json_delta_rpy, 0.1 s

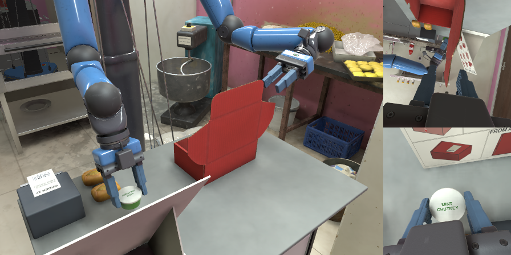R 615 -311 121, 31 1 -95, 4 -100 0, 56. L 600 159 273, 3 -90 -42, 100 3 0, 36. Base. Camera 1125 -506 604, -70 51 -50, 59 81 0

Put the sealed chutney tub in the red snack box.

{"right": {"position": {"x": -11.6, "y": 22.1, "z": 4.1}, "grip": 0.54}}
